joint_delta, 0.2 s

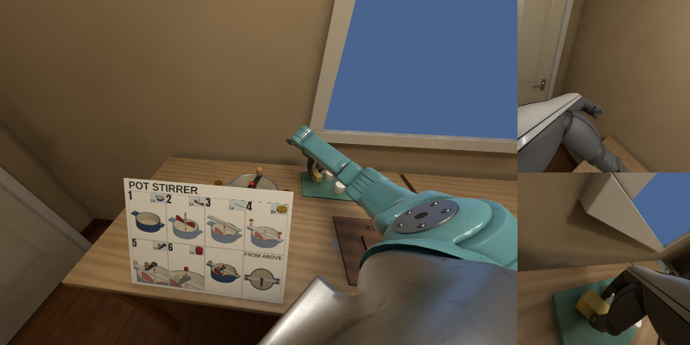R joints 35 51 -13 68 14 -102 91, 417 -637 43, -6 2 -100, -29 -96 0, 15, tips 15 25 124, 15 66 126, 7 44 67. L joints 80 37 -20 103 71 -83 80, 531 160 523, 18 -88 -45, -98 -18 -3, 96, tips 15 12 123, 21 -106 124, 4 -106 125. Torso joints 357. Base. Head -40 40. Camera 117 -55 553, 58 -49 -64, -64 -76 0

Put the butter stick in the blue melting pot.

R507514489511516488502485t501507499i500495498m500500498 L499500500500500501500500
